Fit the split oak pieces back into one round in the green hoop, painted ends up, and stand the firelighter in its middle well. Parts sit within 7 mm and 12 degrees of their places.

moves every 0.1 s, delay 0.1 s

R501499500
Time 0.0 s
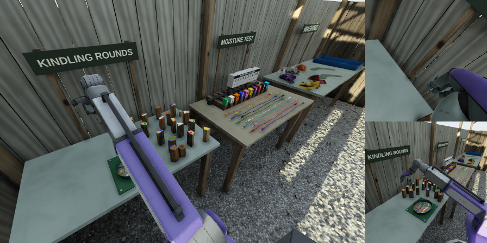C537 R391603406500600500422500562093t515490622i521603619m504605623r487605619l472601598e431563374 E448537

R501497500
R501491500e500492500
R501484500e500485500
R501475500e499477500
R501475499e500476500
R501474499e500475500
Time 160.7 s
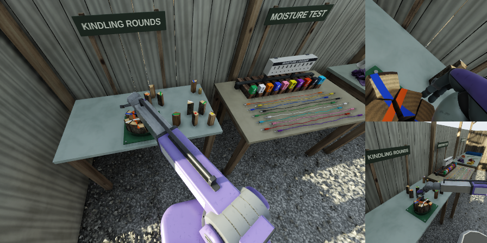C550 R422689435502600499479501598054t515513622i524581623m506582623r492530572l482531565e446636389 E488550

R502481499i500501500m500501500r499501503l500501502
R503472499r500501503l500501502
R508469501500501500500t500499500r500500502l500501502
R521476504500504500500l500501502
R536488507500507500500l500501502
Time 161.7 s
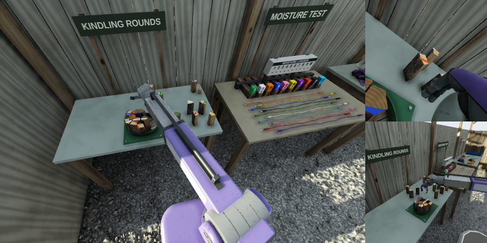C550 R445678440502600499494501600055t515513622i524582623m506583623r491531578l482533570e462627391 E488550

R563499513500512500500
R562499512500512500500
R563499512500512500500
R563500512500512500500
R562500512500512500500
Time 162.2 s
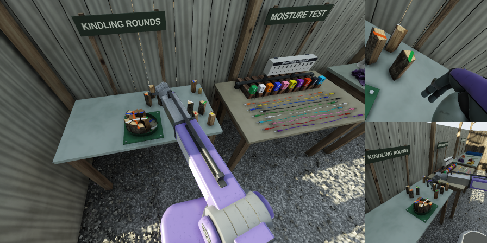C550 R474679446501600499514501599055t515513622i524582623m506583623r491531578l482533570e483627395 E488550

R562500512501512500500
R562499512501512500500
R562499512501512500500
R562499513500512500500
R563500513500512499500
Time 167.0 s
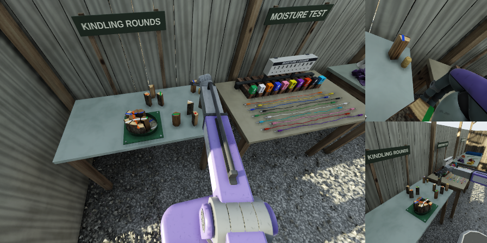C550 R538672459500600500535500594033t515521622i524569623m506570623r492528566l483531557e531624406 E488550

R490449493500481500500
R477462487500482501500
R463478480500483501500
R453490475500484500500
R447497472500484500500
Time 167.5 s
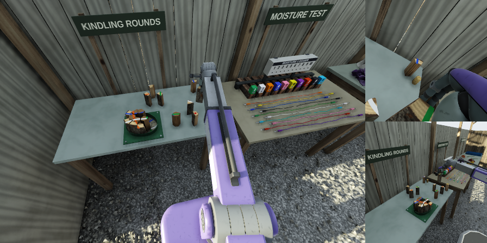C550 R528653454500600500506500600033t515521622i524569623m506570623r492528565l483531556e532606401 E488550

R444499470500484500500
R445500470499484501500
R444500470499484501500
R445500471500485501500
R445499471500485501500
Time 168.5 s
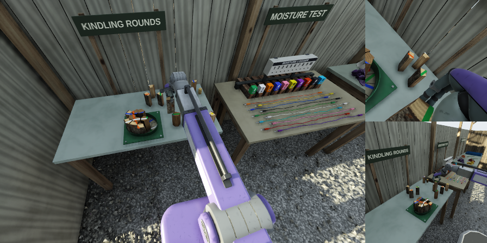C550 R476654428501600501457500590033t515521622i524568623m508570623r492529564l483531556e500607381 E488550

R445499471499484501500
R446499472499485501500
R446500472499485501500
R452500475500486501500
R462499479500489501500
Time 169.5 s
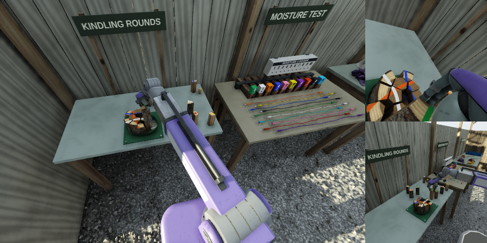C550 R441654410500600501429500571033t515521622i524568623m508570623r492529564l483531556e476607371 E488550

hold
hold
R502498500
R503498500
Rt505537485i497482495
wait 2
R501501499500501499500
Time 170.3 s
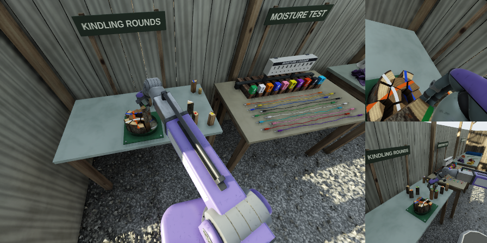C550 R441654410500600500429500571033t516521622i524569623m508570623r492529564l483531556e476607371 E488550

R501505500501502498500
R501512499501503498500
R501518499
R501523498501501500500
R501525498502500501500
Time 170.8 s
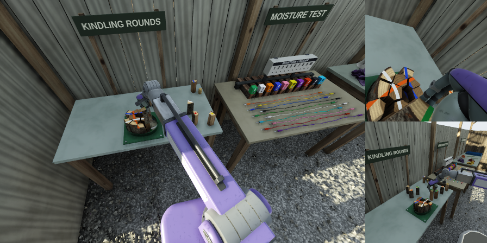C550 R441659410502600501431500573033t517521622i524569623m508570623r492529564l483531556e475610370 E488550

R502526497504500503500
R502527496505500504500
R503527495505500505500
R502526496504500504500
R502526497
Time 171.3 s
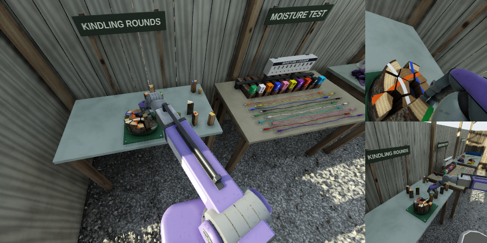C550 R441671409498600507432494573033t517521622i524569623m508570623r492529564l483531556e477623366 E488550

R501525499501500501500
R501524499501500501500
R502522499m498478490
R502518499
R502514500
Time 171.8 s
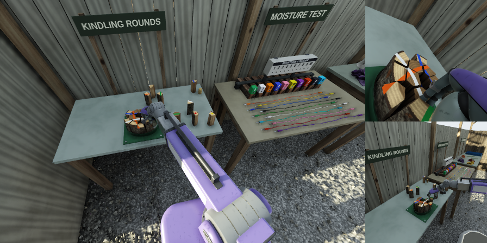C550 R441684409495599509432490572033t517521622i524569623m508569623r492529564l483531556e478634365 E488550

R501509500
R501505499
hold
hold
hold
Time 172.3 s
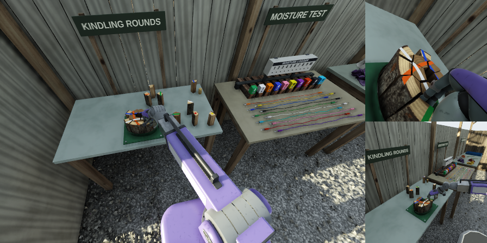C550 R441688409495599509432490572033t517521622i524568623m508569623r492529564l483531556e478637365 E488550

hold
Rt502526492i498488497m498486494r500500499
Rt500506499i500497500m499497499r500500499l501500500
Rt500499500i500501500m500501500r499500500l499500500
Rr499500500l499500500
Ri500501500m501500500r500500499l500500501
Rt500500499m501501500r501500500l501500500
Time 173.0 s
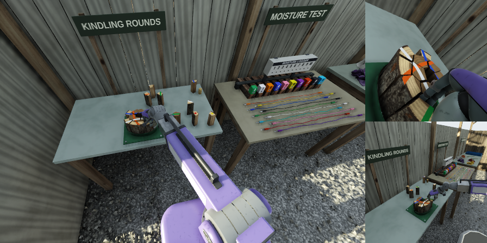C550 R441688409495599509432490572037t517519622i524570623m508571623r492529564l482531556e478637365 E488550

Rt500497500i500504500m501504500
Rt499496500i500505500m499507500r500500503l500500502
Rt499498500m499507500l500500505
Rt499501500i499503500m498506500r499501509l500500508
Rt499502500m498504500l500501510
Rt499502500r499501504l500501506
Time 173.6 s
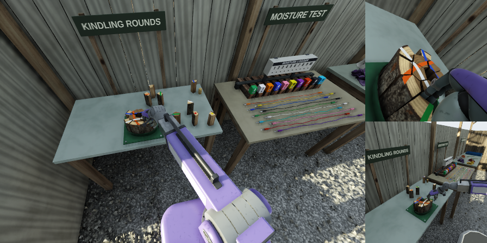C550 R441688409495599509432490572046t516516622i524576623m507578622r492529569l482531561e478637365 E488550

R502498499r500501503l500502504
R503497498r500501503l500501502
R503495498m500501501r500501503l500501502
R502493500m500500501l500500502
R500491501m500498500l500500503
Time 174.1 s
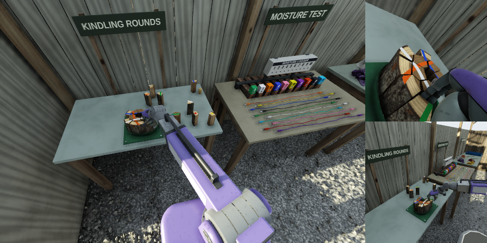C550 R442688408495599509432490572046t515518622i523577623m506580623r492531577l482533568e478637364 E488550

R497493504m501498500
R495496505m501498500
R495499505
R497500504
hold
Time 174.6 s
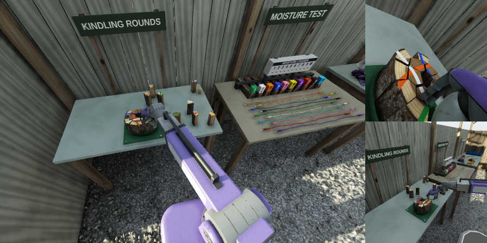C550 R440686410495599509432490572044t515518622i523577623m506577623r491531578l482532570e477635366 E488550

hold
hold
R501491499
R501484500t500498500i500502500m500502500
R505479501500499500500t500495500i500505500m500505500
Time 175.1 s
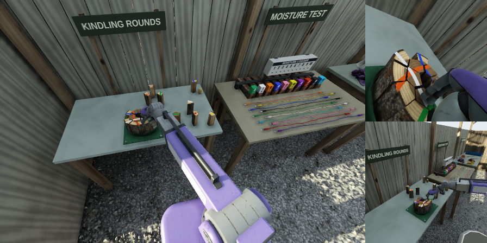C550 R439684411495599509432490572044t515518622i523577623m507577623r491531578l482532570e476635367 E488550

R511480504500498500500t500492500i500509500m500508500
R525487509499497500500m500507500
R539494515498495499500t500496500
R551499519497494498500
R556501521497493498500
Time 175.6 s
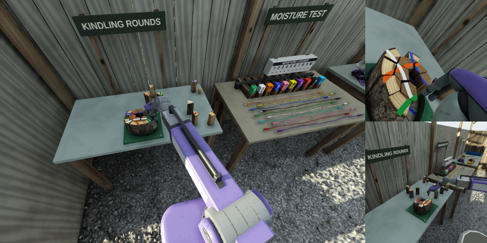C550 R450678415496600507428492569061t515510622i523586623m507586623r491531578l482532570e483629370 E488550

R557501522497493498500
R558501522497493498500
R557500522497493497500
R554500521497493497500
R545500517497494498500
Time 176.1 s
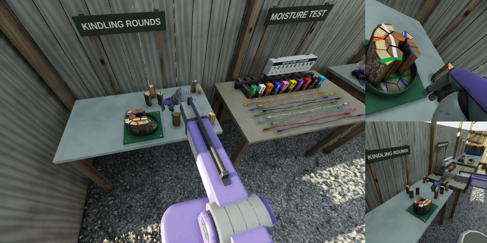C550 R476679424498600502421497561061t515510622i523586623m507586623r491531578l482532570e504628383 E488550

R533500512498496498500
R518500506
hold
hold
hold
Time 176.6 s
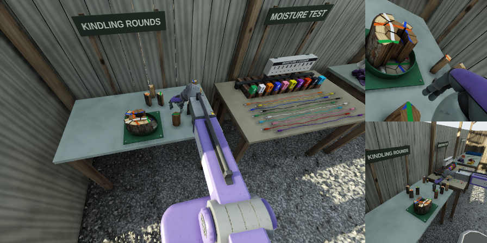C550 R487680429500600500418500557061t515510622i523586623m507586623r491531578l482532570e515628391 E488550

hold
hold
R500499499
R499499499
hold
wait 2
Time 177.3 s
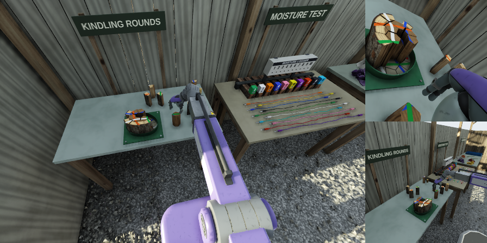C550 R486680429501600500418500557061t515510622i523586623m507586623r491531578l482532570e515628391 E488550

R501505500500499500500t500502500m500498500
R501511500t500503500i500496500m500496500
R501519499t500509499m500495499r500500499l501500500
R501523499t500501500i500501500m500499500r499500500l500500501
R501521499t500501500i500499500m500497500r499500500
R501515499t500503500i500495500m500494500r500500499
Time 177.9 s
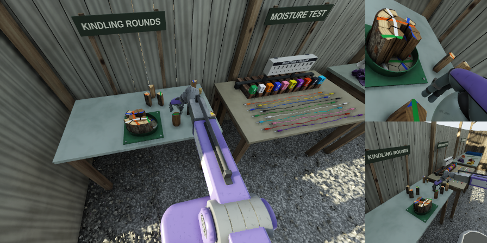C550 R486686429501600500417501556052t515515622i523583623m507582623r491531578l482532570e515633391 E488550

R501507499t500508500i500491500m500491500r500500499
Rt500510500i500491500m500489500
Ri500491500m500495500
Rt500503499i500496500m500497499l501500500
Rt502518494i499490498m499491496r501499496l501500497
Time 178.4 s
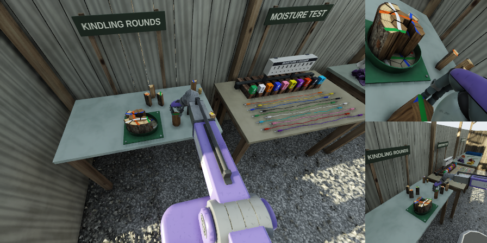C550 R486690429501600500417500556042t515518623i524576623m507574624r491531578l481532571e515636391 E488550

Rt504532489i498483497m499484494l502499496
Rt504535487i498481496m499483494r500499496
Rt504536486i498478495m499480493r500499496l502500496
Rt504536486r500499496l502500496
Rr500499496l501500496
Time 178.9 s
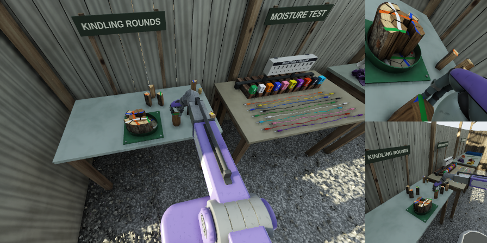C550 R486690429501600500417501556039t515519622i523575623m506573622r492530574l483531566e515637391 E488550

Rr500499496l501499496
hold
Rr500499496l500500497
R501497499
R501493499500502501500r500499496l500500498
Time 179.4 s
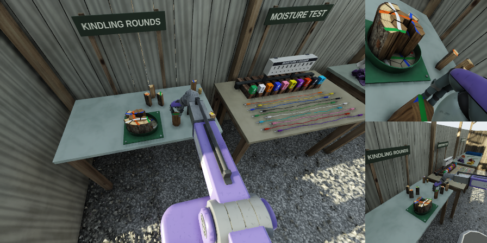C550 R486690429501600500417501556039t515519622i523574623m506572622r492529568l483531559e515637391 E488550

R501482499500505501500
R501468500500510500500
R500455500500513500500r500501497l501501499
R500447499500516500500
R500443499500517500500
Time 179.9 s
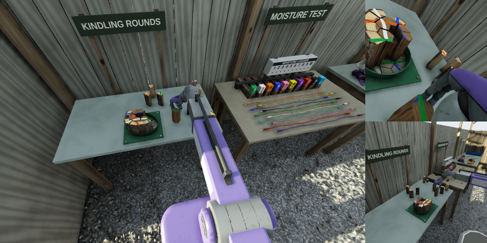C550 R486678429500600500425500567039t515519622i523574623m506572622r492528565l483531557e514628389 E488550

R500442499501518500500
R495448499501519500500
R487458499500520500500
R477473499500521500500
R469487500500521500500
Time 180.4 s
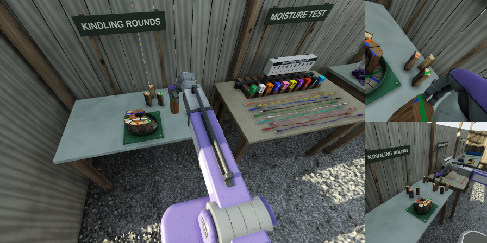C550 R483655429500600500449500586039t515519622i523574623m506572622r492529564l483531556e508608383 E488550

R464496500500521500500
R462500500500521500500t503537486m500481494
R462500499500521500500
R462500499501521500500
R462500499500521500500
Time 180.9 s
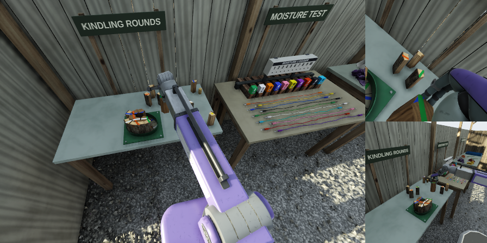C550 R466653429501600499481501598039t515519622i523574623m506572623r492529564l483531556e487606380 E488550

R461499500500521500500
R461499500500521500500
R462499499501521500500
R463499499500521500500
R465499499500520501500
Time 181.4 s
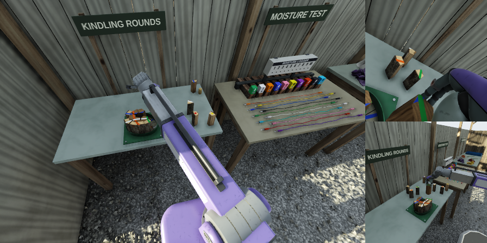C550 R448654429501600500515500599039t514519622i523574623m506572623r492529564l483531556e463606380 E488550

R470499500500516501500
R479499499500511500500
R489498499500507500500
hold
hold
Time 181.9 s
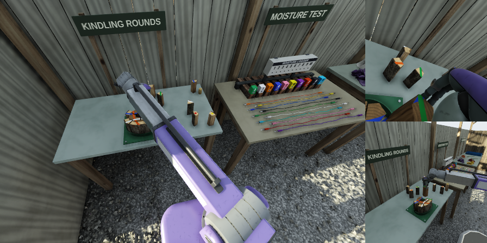C550 R437654429500600500535500594039t514519622i523574623m506572623r492529564l483531556e446606382 E488550

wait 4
R502498500
hold
hold
hold
R501501499500501499500
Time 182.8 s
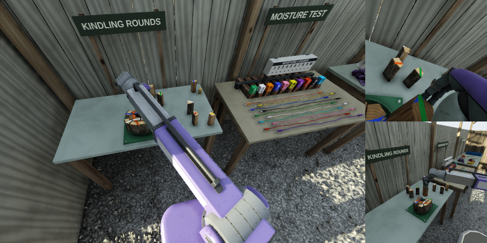C550 R437654430500600499536500593039t514519622i523574623m506572623r492529564l483531556e446606382 E488550

R500505499499501498500
R500512499
R501518500
R502523499
R501524499
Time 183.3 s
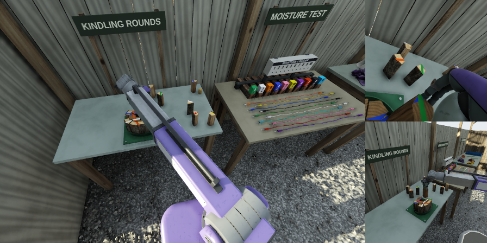C550 R437659430502600498536501593039t514519622i523574623m506572623r492529564l483531556e444610383 E488550

R501526499
R501526500499500501500
R501526502496500503500
R500526504493500504500
R500526505493500504500
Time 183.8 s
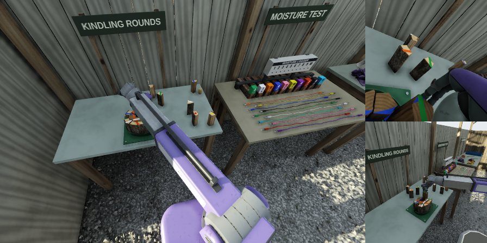C550 R437672430500600495536504593039t514519622i523574623m506572623r492529564l483531556e445620384 E488550

R500525503495500503500
R500524501
R501522500
R501518499
R501513499
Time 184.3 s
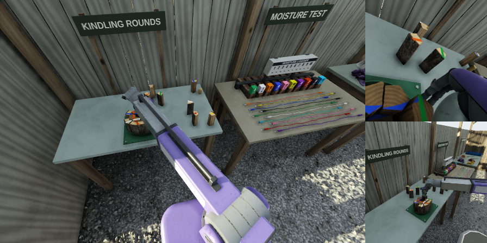C550 R436685431497599490536511593039t514519622i523574623m506572623r492529564l483531556e446629389 E488550

R501508499
R501504500t505537485m499480492
hold
hold
hold
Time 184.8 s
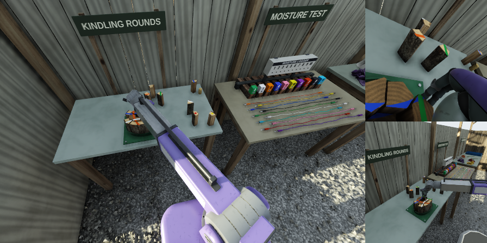C550 R436688431497599490536511593039t515519622i523574623m506572623r492529564l483531556e446633389 E488550

Rt504535487i498480496m499481493
R501499499t502518496i499490499m500491498
Rt499500500i501500500m501500500r500500499
Rt500499500i500501500m500501500r500500499
Rr499500500
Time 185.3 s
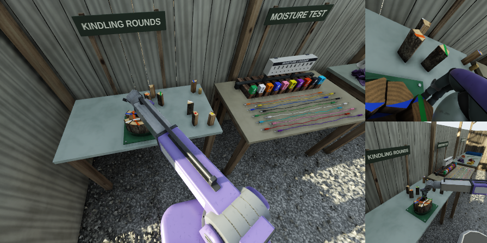C550 R436688431497599490536511593042t515517622i524575623m507573623r492529564l483531556e446633389 E488550

Rt500500499i500501500m500501500r499500500
Rt500499500i500501500m500501500r500500499
Rt500495500i500505500m500505500r500500501l500500502
Rt500493500i500508500m500508499r500501507l500500506
Ri500506500m500506500r499501506l499500509
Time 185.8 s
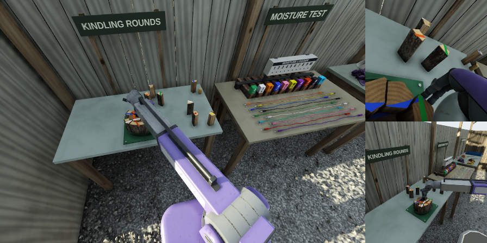C550 R436688431497599490536511593049t515515622i523579623m506577623r492529566l483531557e446633389 E488550

Ri500502500m500503500l500500505
Ri500498500r500501503l499501507
R502498500t500500501r500501503l500501506
R502497501r500501503
R502496502t501501500r499501503l500501504
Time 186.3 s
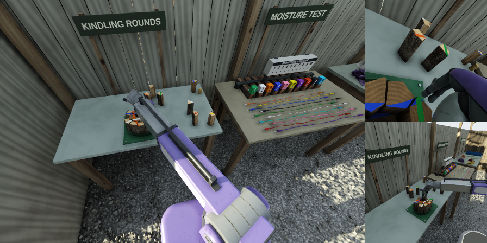C550 R436688431497599490536511593057t515510622i523582623m506582623r492530574l482532567e446633389 E488550

R501495501t501502500r500501503l500501502
R501493498l500501502
R499493494t500501500
R497495491
R495498490
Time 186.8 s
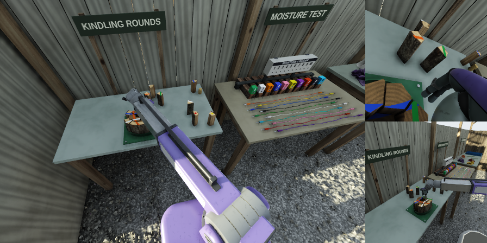C550 R436686431497599490536511593054t516513622i523582623m506582623r492532578l482533570e446631389 E488550

R496499491
R498499493
hold
hold
hold
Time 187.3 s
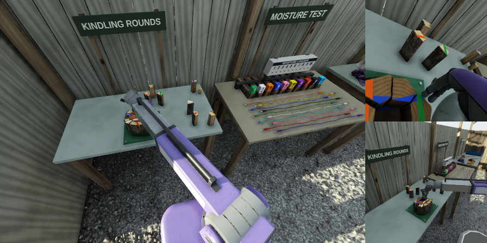C550 R434686428497599490536511593054t516513622i523582623m506582623r492532578l482533570e444631386 E488550

R501492500
R501484499t499502500m500498500
R504478499500501500500i500501500
R510479499500502500500t500512498i500496500m500494499r500499497l501499498
R525485500501504500500t500501500i500499500m500499500r499500500l501500500
R541493500501505500500t501505499i500498500m500497499r500499499
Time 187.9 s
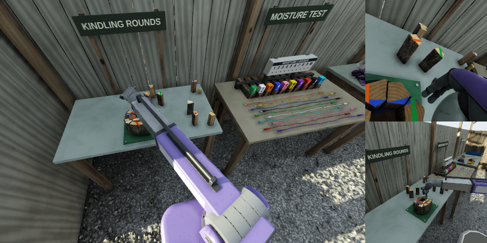C550 R435680428497599490537511592049t515517622i523581623m506579623r492532578l482532570e445626386 E488550

R555498500501507499500t500495501i500501500m500503500r500500501
R560500500501508499500m500502500l500500501
R562500500502509499500
R562500500502509499500t500498500
R563499500502509499500
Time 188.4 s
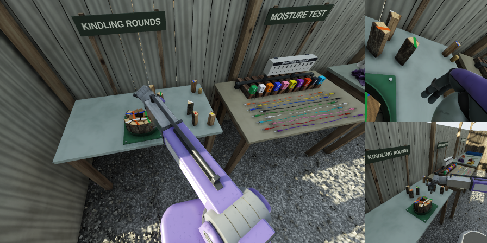C550 R458678428496600492547509588050t515516622i523580623m506580623r492531578l482532570e463625384 E488550

R562500500501509499500
R562500500501509499500
R563500500501509499500
R563499500502509498500
R563500500502509498500
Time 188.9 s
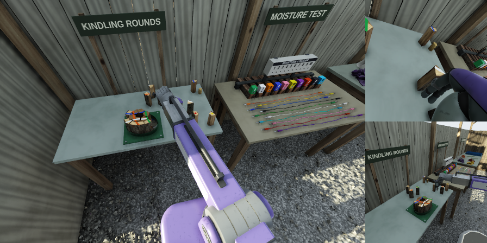C550 R487679428496600495559507580050t515515622i523581623m506580623r492531578l482532570e485626383 E488550

R562500500501509498500
R563500501501509499500
R563499501501509499500
R562500500502509498500
R562500500502509498500
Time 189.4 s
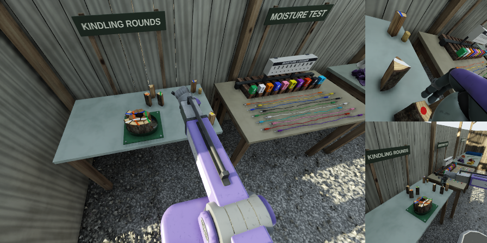C550 R516679429497600497570504571050t515515622i523581623m506580623r492531578l482532570e506627383 E488550

R561500500501509498500
R559500500501508498500
R555500500501508498500
R542500500501506499500
R527499500501504499500
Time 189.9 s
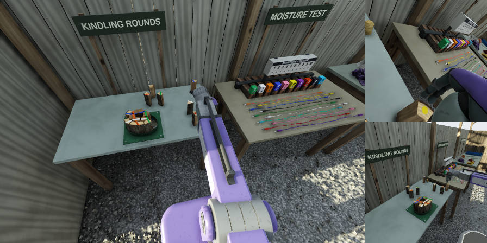C550 R544679429499600499579501561050t515515622i523581623m506580623r492531578l482532570e526628384 E488550

R513499500
R505499499
hold
hold
hold
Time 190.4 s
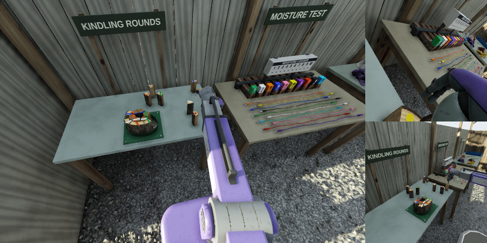C550 R551679429500600500581500558050t515515622i523581623m506580623r492531578l482532570e531628384 E488550

hold
hold
R500500500
R499500500
hold
R500499499
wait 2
R501505499t500503500i500499500m500497500
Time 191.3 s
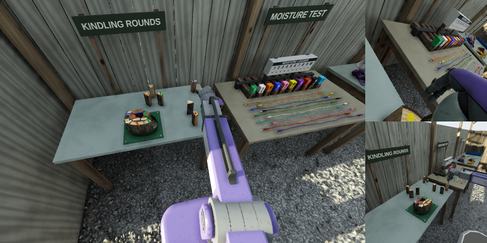C550 R550680429500600500581500558050t515515622i523581623m506580623r492531578l482532570e530628384 E488550

R501511499500501500500i500497500
R501519499
R501523500t500502500i500501500
R501521500t501514497i500495500m500493499r500499497l501500498
R500516499t499500500i500497500m500498500r499500500l500500501
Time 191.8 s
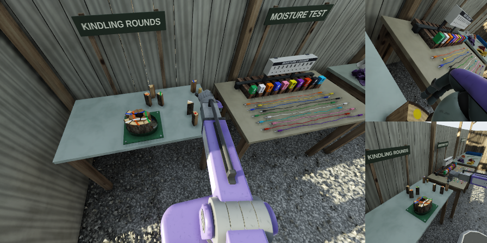C550 R551687429500600500582500557044t515519622i523579623m506577623r492531578l482532570e530633385 E488550

R500508499t500500501i500493500m500496501l500500501
Rt499495501i500492500m500501501r500500501
Rt500498500i500493500m500501500
Ri500492500
Rt501510498i500494499m500494499r500500499l501500500
